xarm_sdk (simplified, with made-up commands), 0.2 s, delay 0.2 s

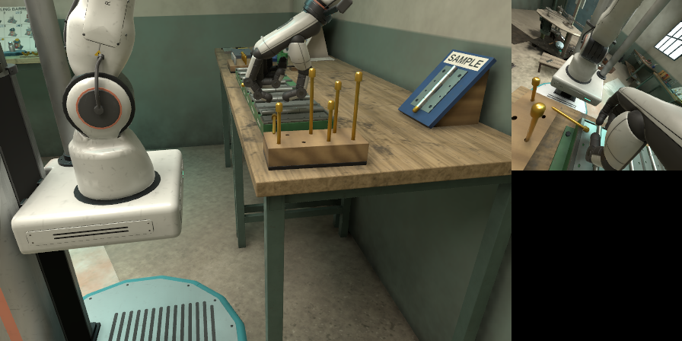R 416 85 899, -1 0 -100, -98 22 0, 8, tips 24 46 154, 25 88 156, 8 62 105, -14 57 94, -30 56 84. Base. Camera 244 -710 1118, 13 89 -43, 99 -16 -2
arm.set_servo_cartesian([416.4, 85.2, 898.7, 179.7, -0.2, -102.8])
arm.set_gripper_position(48)
arm.move_thumb(24.4, 46.0, 154.2)
arm.move_index(24.9, 88.5, 156.5)
arm.move_middle(8.5, 61.6, 104.5)
arm.move_ring(-13.7, 57.2, 94.0)
arm.move_little(-30.3, 55.8, 84.1)
base.move(0.0, 0.0, 0.0)

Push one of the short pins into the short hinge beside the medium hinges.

arm.set_servo_cartesian([406.3, 74.0, 879.5, 179.6, -0.2, -97.2])
arm.move_thumb(24.5, 46.1, 154.5)
arm.move_index(25.1, 87.7, 156.3)
arm.move_middle(8.3, 62.0, 104.5)
arm.move_ring(-13.8, 57.3, 94.0)
arm.move_little(-30.0, 55.8, 83.8)
base.move(-0.1, 0.1, 0.0)
